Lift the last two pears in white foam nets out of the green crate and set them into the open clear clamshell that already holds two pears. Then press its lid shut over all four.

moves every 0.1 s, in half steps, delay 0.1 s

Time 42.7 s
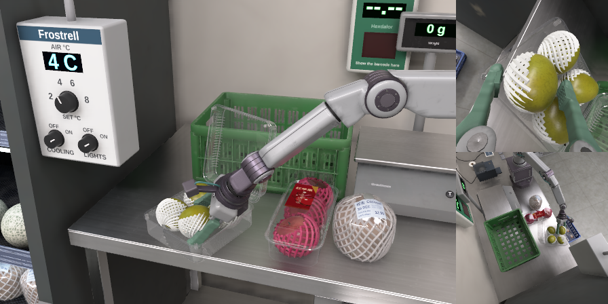C525 R482639454447577535509464593084

R509522498503498495500
hold
R507516499
hold
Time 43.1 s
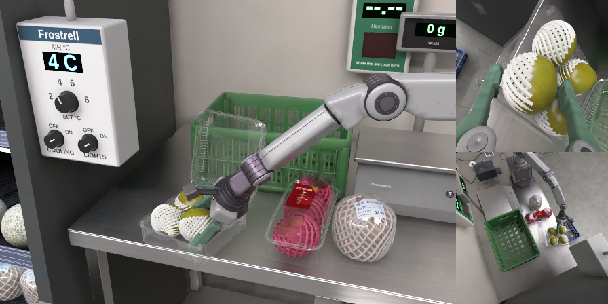C525 R482640454448578535508463593085

R507512499
R509500495
R511486491
R508472488
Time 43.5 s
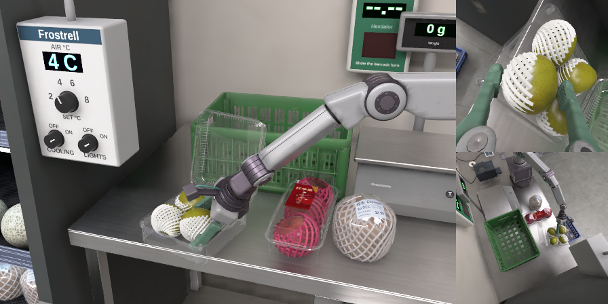C525 R483640453449578535508463593085

R507464489
R507456489
R507446489
R506436492
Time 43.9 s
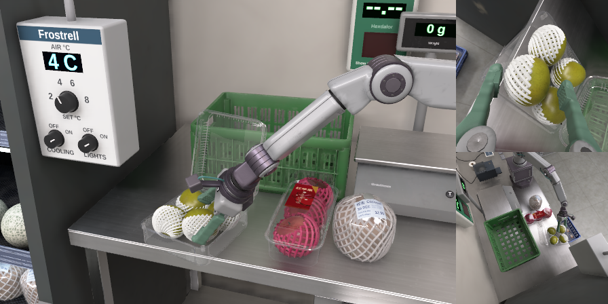C525 R485633451449578536507462592085

R505434493
R503456497
hold
hold
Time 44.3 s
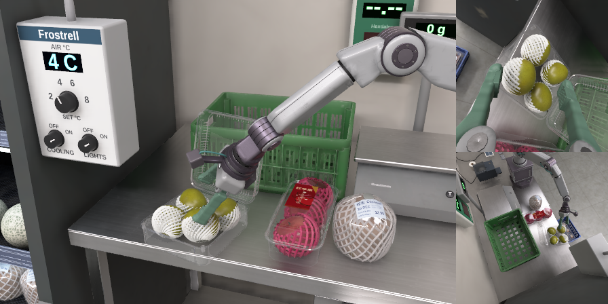C525 R486620449449578536507462592085

hold
R500500500
R500500500498502501479
R496502501487508497500
R494504502475516495460
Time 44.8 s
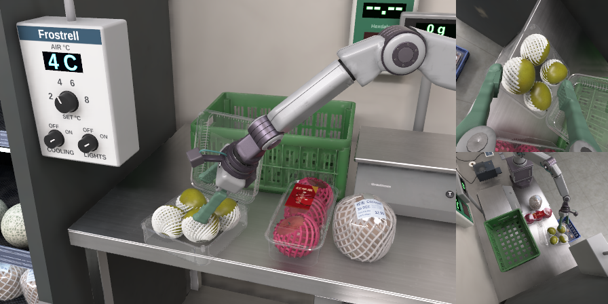C525 R486620450449578536508463592085

R493504501469518494471
R492504499468518496470
R491504502468520496500
R493506501468518496480
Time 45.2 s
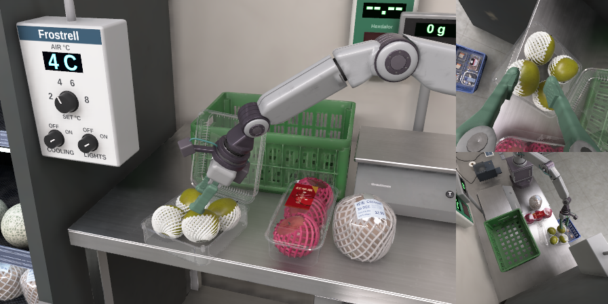C525 R484621450456586525519482596033

R494514499475514495500
R494522499482510497500
R497526500
R500524500
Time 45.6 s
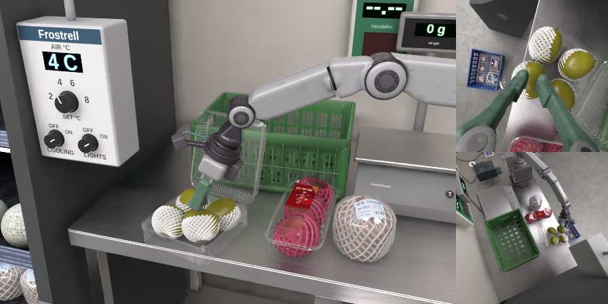C525 R483624450461591513529499596013

R500516500
hold
hold
hold
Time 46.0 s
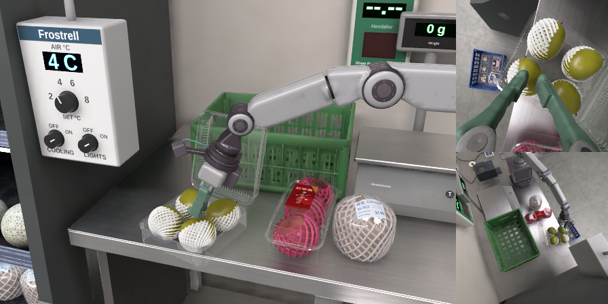C525 R483627450461591512530500596013

hold
hold
hold
hold
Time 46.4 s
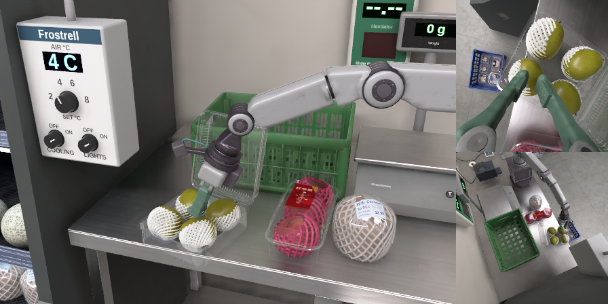C525 R483627450461591512530500596013

R500506500
R500510500
R500508500
hold
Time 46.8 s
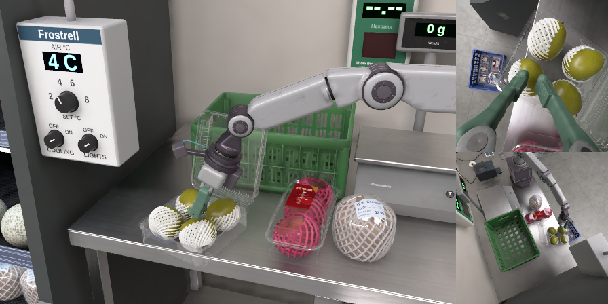C525 R482628450461591512530500596013

hold
hold
R500506500
R500510500
R500508500
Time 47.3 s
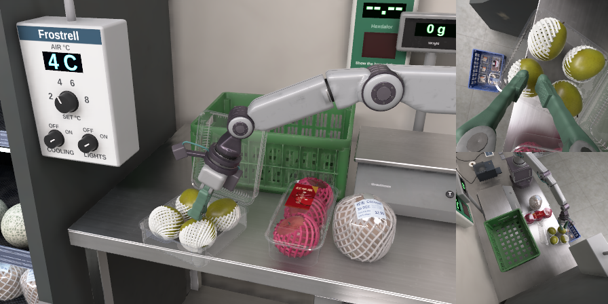C525 R482629450461591512530500596013

R500502500
hold
hold
R500506500
R500510500
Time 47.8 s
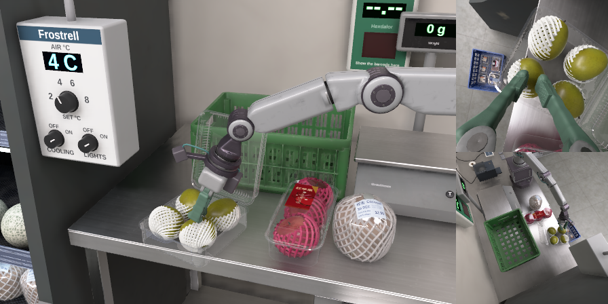C525 R483630450461591512530500596013

hold
R503510500
hold
hold
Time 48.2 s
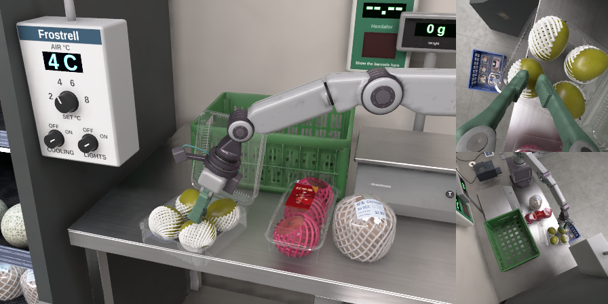C525 R482630450461591512529500596013

R501510502
hold
R503510500
hold
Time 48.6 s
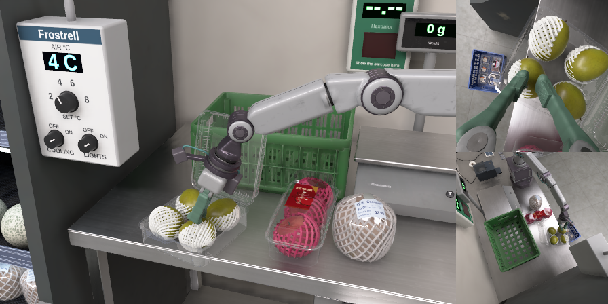C525 R482631450461591512529500596013

hold
R503472503502502499520
R505434506502502499529
R510410518500508500500
R520410533502516499515
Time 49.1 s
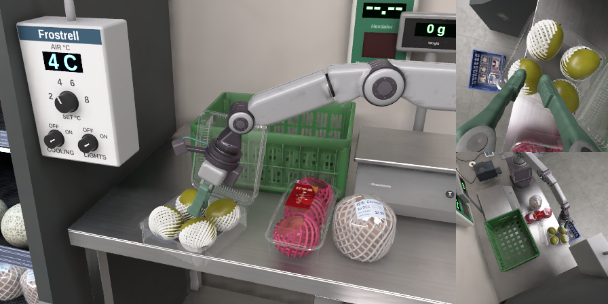C525 R483624450461591513530500595028

R531412544502520499500
R538416549503522497500
R545418551504524499500
R552420550504526499503
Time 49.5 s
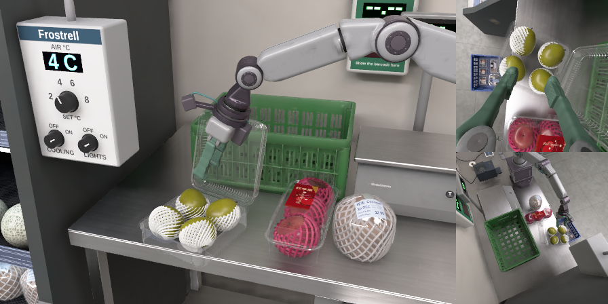C525 R489605459464591519543498590043

R560424547503526500500
R565430547503526500500
R569440552506528501500
R573454559507532502504
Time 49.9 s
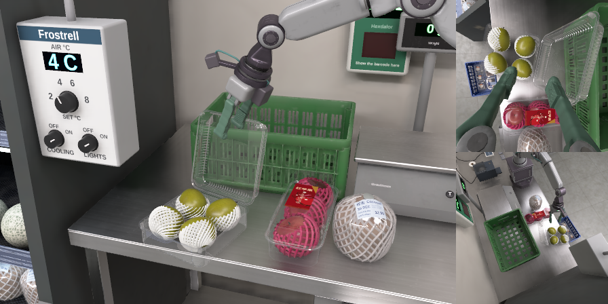C525 R501588470468591528559497580046

R574472564507536502500
R572486568508536504503
R569500567508536504500
R569510567508536504503
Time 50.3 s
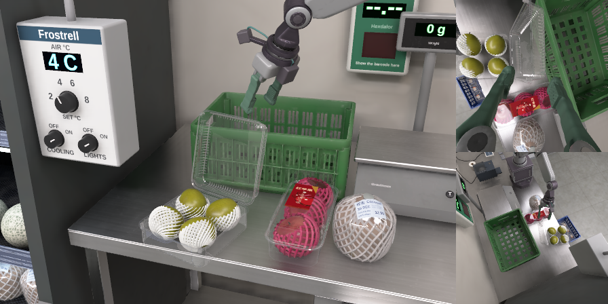C525 R517581484474588540578495563053

R571516566508536506500
R574518564508536509503
R577522558506536511500
R583524553505536512504
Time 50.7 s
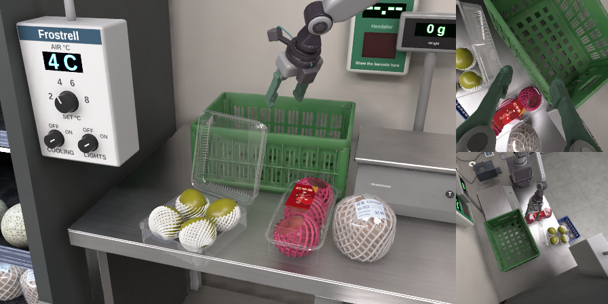C525 R532584498482584550592496540059

R590526545502536512500
R593528537499534514503
R597532526497534515500
R600534513494534515504
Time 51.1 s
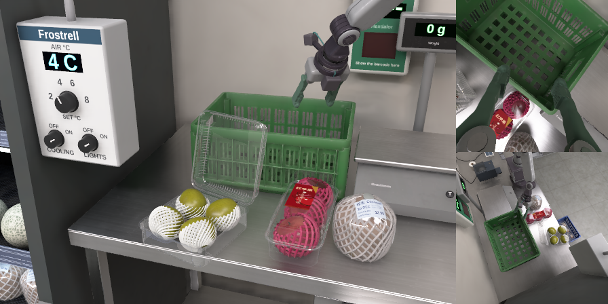C525 R551590509487582555599505515066

R598536499489534515500
R590534490487530513500
R556522492492520509500
R520508496497508503500
